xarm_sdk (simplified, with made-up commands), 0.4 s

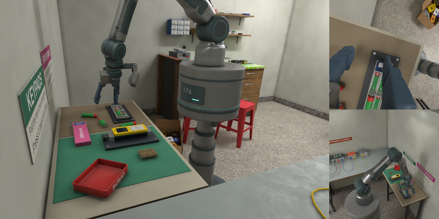R 468 -223 34, -11 -24 -97, -91 40 0, 70. Base. Camera 1015 619 351, -69 -64 -34, -69 72 3
arm.set_servo_cartesian([468.3, -223.2, 34.4, 179.7, -15.2, -113.8])
arm.set_gripper_position(661)
base.move(0.0, 0.0, 0.0)

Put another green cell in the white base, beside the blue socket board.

arm.set_servo_cartesian([493.8, -192.5, 66.8, 178.1, -12.5, -126.9])
arm.set_gripper_position(719)
base.move(0.2, 0.0, 0.0)
